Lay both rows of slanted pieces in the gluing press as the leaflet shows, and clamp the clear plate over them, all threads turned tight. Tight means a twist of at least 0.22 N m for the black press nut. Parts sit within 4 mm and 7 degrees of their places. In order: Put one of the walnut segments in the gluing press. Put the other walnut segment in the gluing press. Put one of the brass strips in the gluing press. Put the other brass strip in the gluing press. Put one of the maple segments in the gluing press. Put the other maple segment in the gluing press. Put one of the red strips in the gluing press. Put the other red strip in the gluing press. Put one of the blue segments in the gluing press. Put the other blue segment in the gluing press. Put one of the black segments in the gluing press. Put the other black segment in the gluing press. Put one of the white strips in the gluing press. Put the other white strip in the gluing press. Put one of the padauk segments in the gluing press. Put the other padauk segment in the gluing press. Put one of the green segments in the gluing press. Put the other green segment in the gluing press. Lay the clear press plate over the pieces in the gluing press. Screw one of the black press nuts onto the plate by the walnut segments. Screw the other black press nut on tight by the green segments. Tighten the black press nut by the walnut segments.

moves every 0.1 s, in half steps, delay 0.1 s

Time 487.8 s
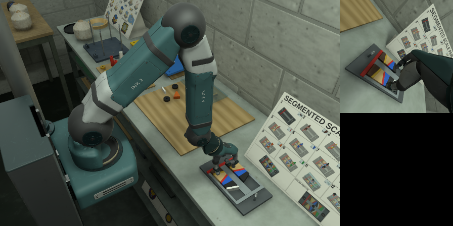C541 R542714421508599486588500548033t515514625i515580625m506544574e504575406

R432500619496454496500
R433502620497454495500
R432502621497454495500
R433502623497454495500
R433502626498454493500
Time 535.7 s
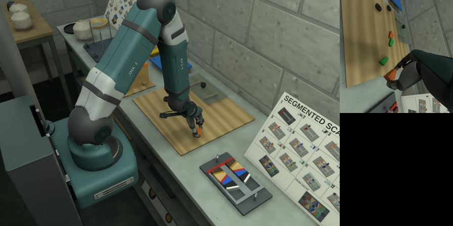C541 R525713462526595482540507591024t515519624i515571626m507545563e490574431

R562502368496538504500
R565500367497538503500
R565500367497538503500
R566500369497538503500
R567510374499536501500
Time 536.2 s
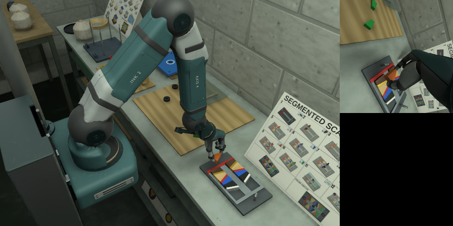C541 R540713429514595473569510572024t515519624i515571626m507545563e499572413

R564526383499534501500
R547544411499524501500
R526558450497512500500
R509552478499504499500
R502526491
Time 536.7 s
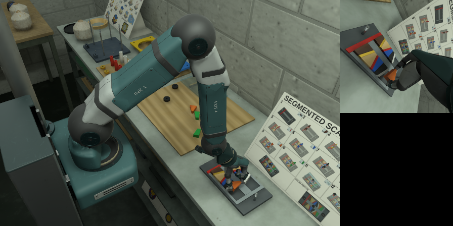C541 R552721405505595470584512553024t515519624i515571626m507545563e511580400

hold
hold
hold
hold
Rt501507499
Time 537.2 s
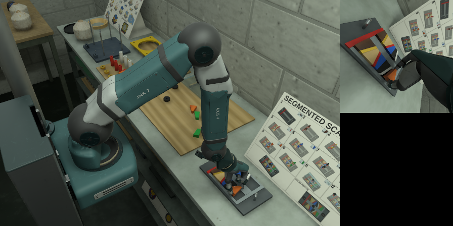C541 R553725404506595470584512553024t515519624i515571626m507545563e513583399

hold
hold
R501504501
R500508503
R500510503
R501508501
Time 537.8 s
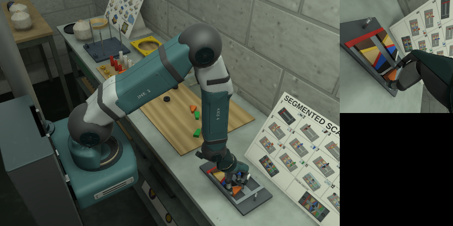C541 R553726404506595470584512553024t515519624i515571626m507545563e514585400

R501504501
R501502501
R499502501501500493500
R497504500502500486500
R494504500502500483500
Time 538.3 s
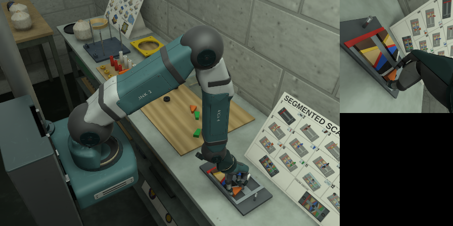C541 R553727405508595470584510553024t515519624i515571626m507545563e515586400

R493504502503500484500
R493502502
R496500502501500496500
R497500503
R499500501
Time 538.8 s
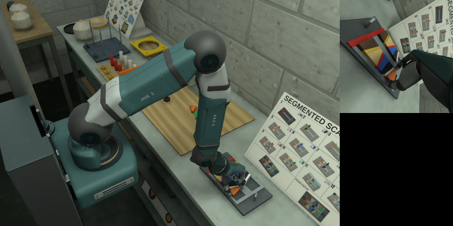C541 R552727405518594472585500553024t515519624i515571626m507545563e516589401

hold
hold
Rt500504499i501496499
Rt500499500i500499500
Rt500498500i500502500
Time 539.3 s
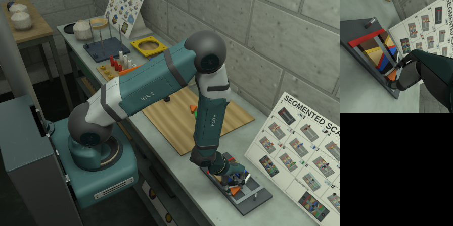C541 R552727405518594472585499553024t515519624i515571626m507545563e516589401

Rt500496500i500504500
Rt500494500i500508500m500499503
Rt500495500m500500506
Rt500499500i500504500m500498507
Rm500500506
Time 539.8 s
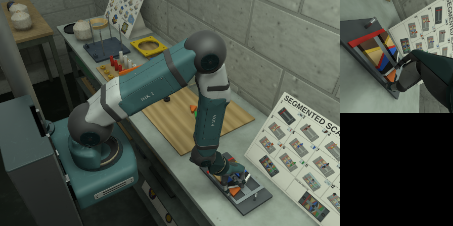C541 R552727405518594472585499553033t515513624i515579626m507544566e516589401

Rm500500505
Rm500501504
R500486500
R499458501
R487442521501494501500
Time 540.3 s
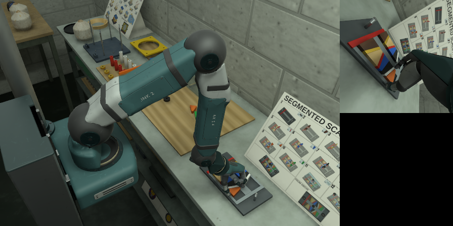C541 R552726405518594472585499553033t515514624i515580626m507544574e516588401

R470442554501486501500
R457458585501478501500
R449480605501472501500
R448494615503470503500
R450500619503468503500
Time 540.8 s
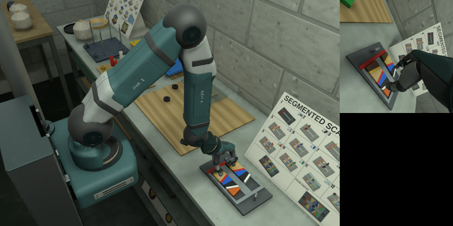C541 R544714421521595476576499565033t515514624i515580626m507544574e504576409

R450502622503468503500
R452502626503470505500
R458502628503472505500
R462500630504472504500
R463500631503474503500
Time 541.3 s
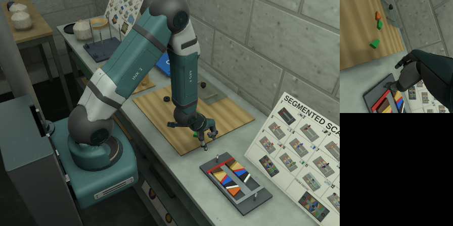C541 R532714453524596484555500584033t515514624i515580626m507544574e496576427

R466500631504476504500
R469500633503480505500
R473502632502480504500
R478500633503482503500
R481500633503484503500
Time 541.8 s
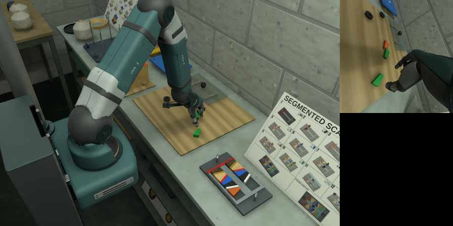C541 R525714487524597491536500593033t515514624i515580626m507544574e487580441

R486508627502488504500
R488524615502490504500
R492540587501492501500
R496552553
R497546524
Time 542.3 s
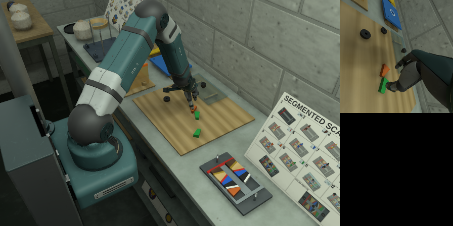C541 R522719518522597493525501597033t515514624i515580626m507544574e483591453

R498524509503500500500
R499504501
hold
hold
hold
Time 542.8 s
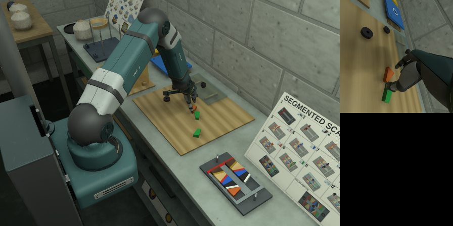C541 R522725521522597495525500597033t515514624i515580626m507544574e484597456

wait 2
R501510499
R503520500499498499500
R501522501
R501518501
R500512500
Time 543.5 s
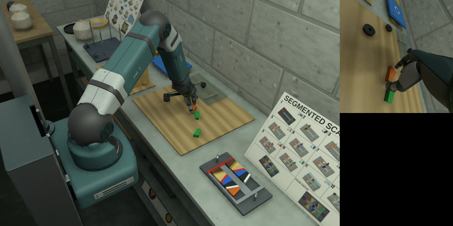C541 R522728521522597494524500597033t515514624i515580626m507544574e485599457

hold
hold
hold
Rt500505501i500495500
hold
Rt500505500i500495500
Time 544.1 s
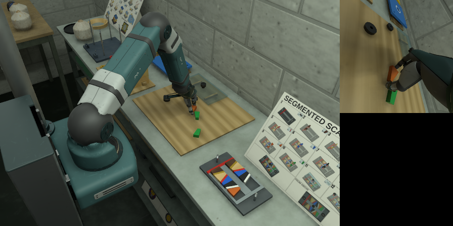C541 R522730521522597494524500597030t515516624i515578626m507544574e485601458

Rt500505500i500494500
Rt500502499i500497499
Rt500506499i500494499m500500498
Rt500508498i501492498m500500497
Rt500508499i501493499
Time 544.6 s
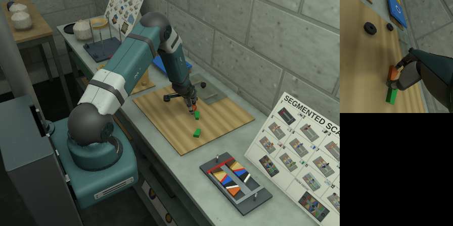C541 R522730521522597494524500597024t515520624i515573625m507544573e485601458

Rt500508499i501492499m500500497
Rm500500497
Rm500500497
Rm500500497
hold
Rt501508499m500500497
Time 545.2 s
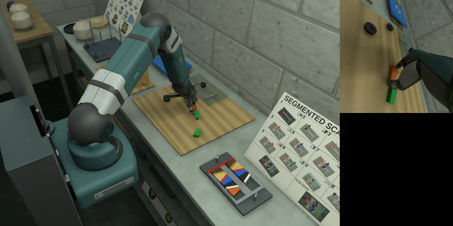C541 R522730521522597494524500597023t515520624i515573625m507544568e485601458

R500484500
R501456499m500500497
R503434481500502500500
R507426450499506501500
R515440417497510500500m500501499
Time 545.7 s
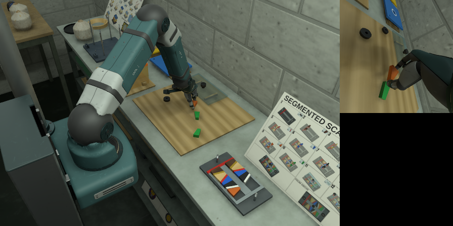C541 R522719518522597494525500597023t515520624i515573625m507544564e484594455

R525466391497514500500
R530490379496518502500
R536500376496520502500
R541500373494522500500
R545500374493522502500
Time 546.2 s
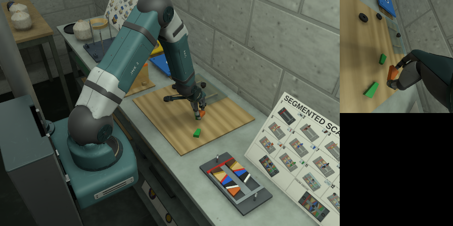C541 R529713488521597489539502592024t515520624i515573625m507545563e487580441

R550500375493524502500
R554500377496526502500
R557502376496528502500
R562502376495528503500
R567500377495530503500
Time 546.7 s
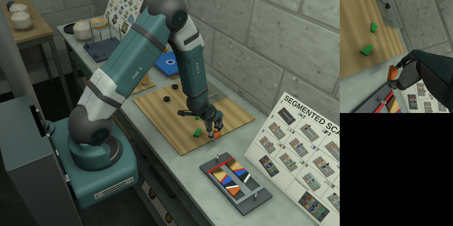C541 R541713456515597481560507580024t515520624i515573625m507545563e496576427

R570500380496530502500
R571500381496528502500
R574502381496528502500
R575512390497526503500
R570530401497524503500
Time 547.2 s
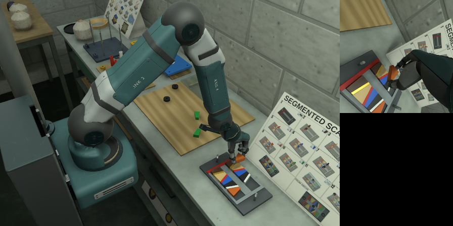C541 R559713426506597475578511561024t515520624i515573625m507545563e504576411

R553548426499516501500
R528558460499508499500
R509550484
hold
R500506497500500500500
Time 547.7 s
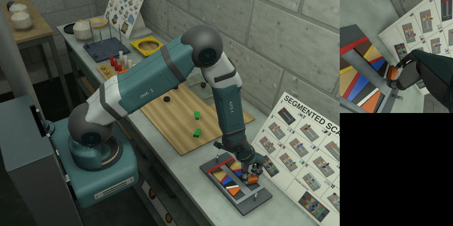C541 R568725414503596473584512553024t515520624i515573625m507545563e515587404

hold
hold
hold
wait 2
R499506501500498497500
R497510503
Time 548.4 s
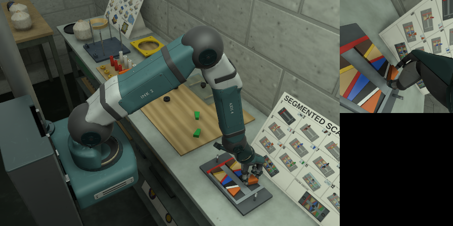C541 R568725414503596473584512553024t515520624i515573625m507545563e515587404

R499508504500498497500
R502504504
R501502501501500493500
R497502500504500487500
R494502500505500483500
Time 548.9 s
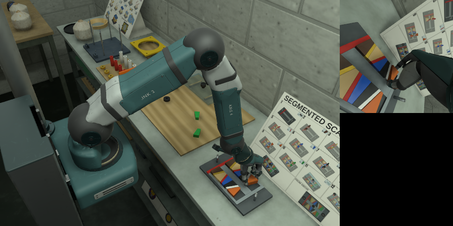C541 R568727414507596473584509554024t515520624i515573625m507545563e516589404

R494502500503500484500
R494502500501500490500
R496502502501500496500
R499500501
hold
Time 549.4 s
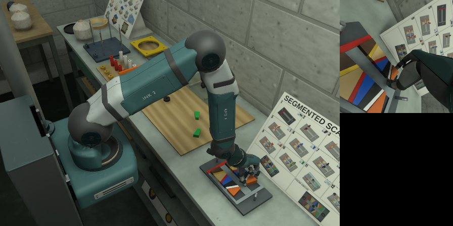C541 R567727415517595476584498554024t515520624i515573625m507545563e517590405

hold
Rt500504499i500496499
Rt500499500i500499500
Rt500498500i500502500
Rt500496500i500504500
Rt500495500i500506500m500499503
Rm500499506
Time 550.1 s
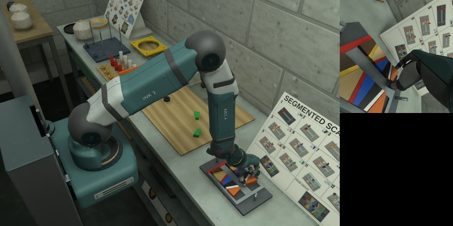C541 R567727415517596476584498554028t515517624i515576625m507545563e517590405

Rm500498507
Rt500499500m500499507
Rm500500505
hold
R499484501m499501502
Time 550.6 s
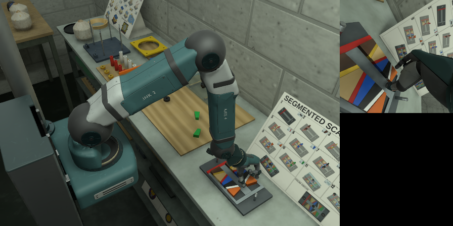C541 R567727415517596476584498554032t515514624i515580625m507543573e517590405

R497452503
R480436525499492501500
R452444559499482501500
R433464590499474499500
R425484608500468500500
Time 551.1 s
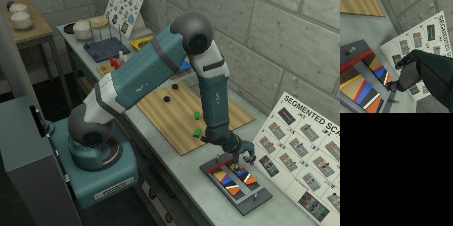C541 R560715423519595477579499561033t515514624i515580625m506544574e509580407

R423496616500466500500
R425500623500464500500
R431502629500464500500
R435502633500464500500
R440502634500464500500
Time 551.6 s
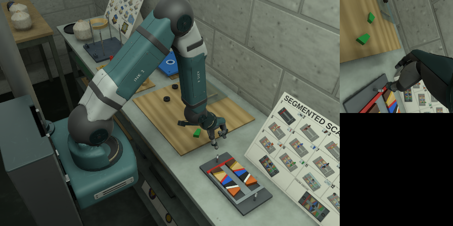C541 R542714455527595483555499583033t515514624i515580625m506544574e499577424

R445502636500466500500
R450500640500468500500
R454500641500470500500
R460508638500474500500
R469520631500478500500
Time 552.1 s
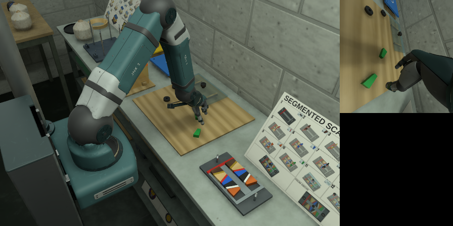C541 R530714490531595491528500596033t515514624i515580625m506544574e489581440

R476538605501482499500
R484554563501490499500
R492548530
R495526512
hold
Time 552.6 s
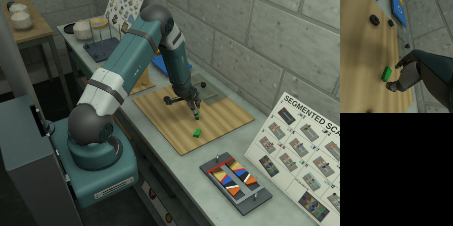C541 R526724509532594494518500598033t515514624i515580625m506544574e487593452

hold
R499500501500500500500
hold
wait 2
R503508500
R504518501500498497500
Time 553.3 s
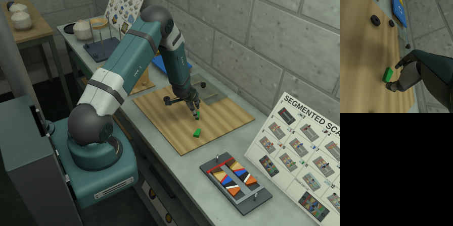C541 R525725509532595494518500598033t515514624i515580625m506544574e487594453

R504522501
R500520500
R500512500
hold
hold
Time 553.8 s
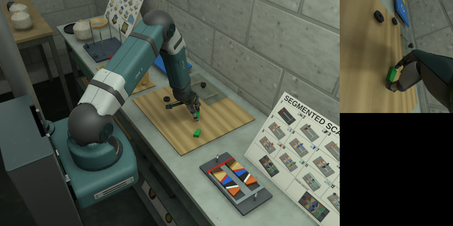C541 R526729510533594494517500599033t515514624i515580625m506544574e488598454

hold
Rt500505500i500495500
hold
Rt500505500i500495500
Rt500504500i500495500
Rt500504500i500495500
Rt500504500
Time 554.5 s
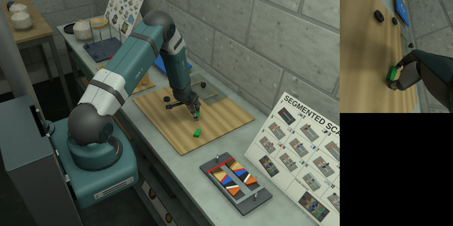C541 R526730510533594494517500599025t515519624i515574626m506544574e488598454

Rt500503499i500496499
Rt501507499i501492499m501500497
hold
Rt501508499i501491499m500500497
Rt500509499m500500497
Rm500500497
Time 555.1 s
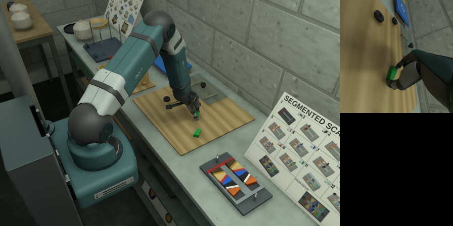C541 R526730510533594494517500599023t515520624i515572626m506544571e488598454

Rm500500497
hold
R499482499m500500497
R500452497
R500430476499502501500
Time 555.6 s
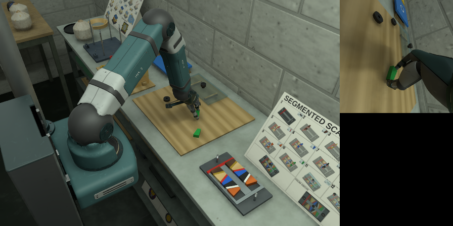C541 R526727510533594494517500599023t515520625i515573626m506544566e488597454

R502424438499508501500m500500497
R506442401499512501500
R511472376496516502500
R516492365495520503500
R522500361495524503500
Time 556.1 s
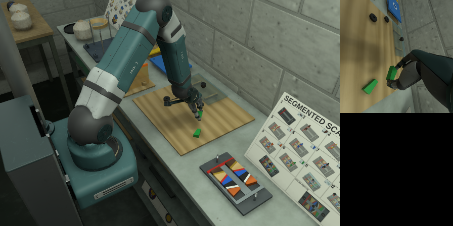C541 R527713487532594490527502596023t515520625i515573626m506544563e486580442

R528502361496526502500
R532502359495528503500
R539500358495532503500
R543500359495534503500
R549500358495536503500
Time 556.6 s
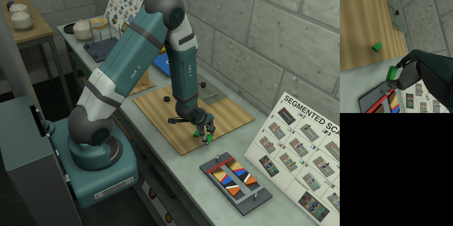C541 R534713451525595479551506586023t515520625i515573626m506544563e494574427

R553502360495536503500
R559502362495536503500
R562500365497538503500
R563508369497536503500
R561526378497532503500
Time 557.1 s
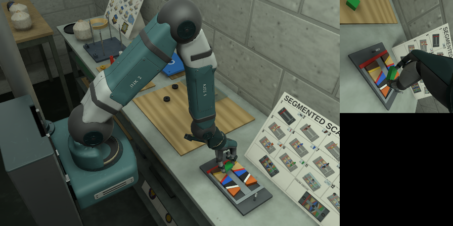C541 R548713416513595470576510564023t515520625i515573626m506544563e502573407

R549544407497524500500
R527560446497512500500
R510554477
R504528490
hold
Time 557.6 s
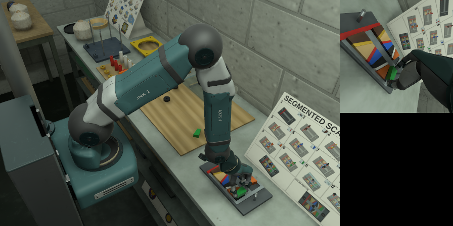C541 R556725400507594467584512553023t515520625i515573626m506544563e513583397

hold
hold
hold
hold
hold
R496502504500500497500
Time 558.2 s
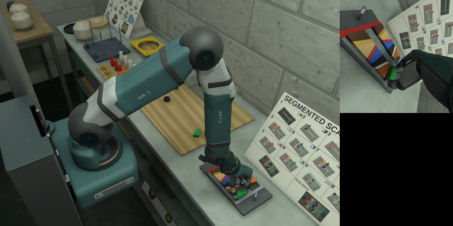C541 R556725400507594467584512553023t515520625i515573626m506544563e514584397

R493506507501498496500
R495508506
R497510503t502508498m500501500
R501506501
hold
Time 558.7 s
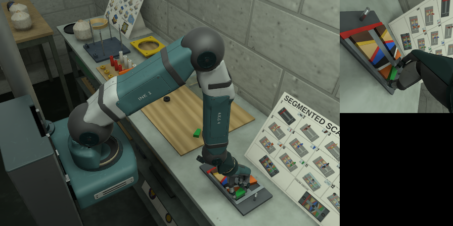C541 R555726401509594468584510554023t515520624i515573626m506544563e515586398

R499502501501500493500
R497504500502500486500
R496504499502500483500
R496502499502500483500
R496502499
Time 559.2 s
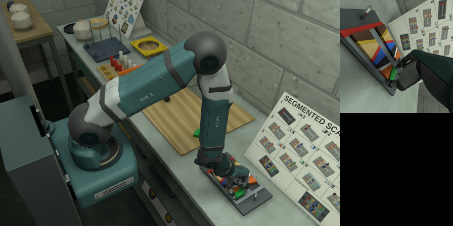C541 R555727401517593469584503554024t516520624i515572626m506545563e516588398

hold
R500500500499500499500
hold
hold
R500500500500500500500t500506500i500494499
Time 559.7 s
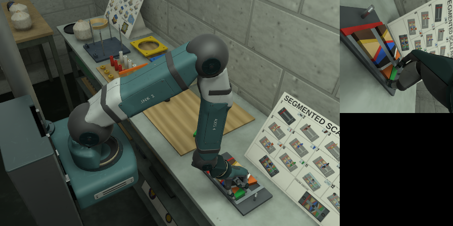C541 R555727401522593469584499554024t516520624i515572626m506545563e517590398

Rt500502500i500498500
Rt500499500i500501500
Rt500497500i500503500
Rt500495500i500505500
Rt500494500i500507500m500499505
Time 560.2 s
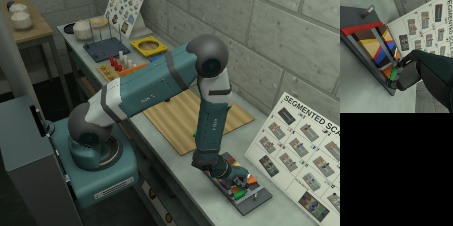C541 R555728401522593469584499554026t515518624i515574626m506545563e517590398

Rt500497500i500505500m500500506
Ri500502500m500500506
Rm500500506
Rm500499505
R499494501m500499504
